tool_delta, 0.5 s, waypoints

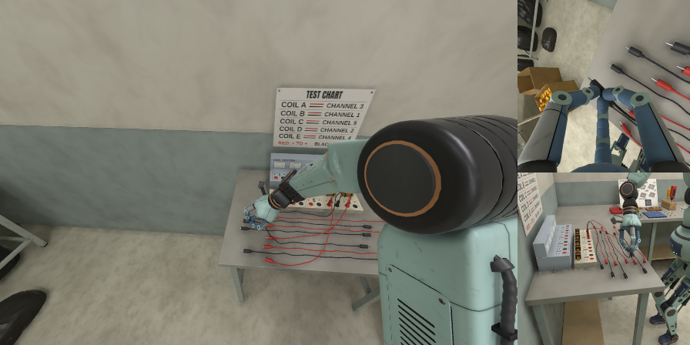R -26 574 379, -53 84 9, 84 54 -12, 4, tips 0 -15 146, 7 2 143, -7 2 143. Base. Camera 691, 0 66 75, 100 0 0

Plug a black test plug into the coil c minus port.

R571597404434497487496t500500500i489499494m510499495
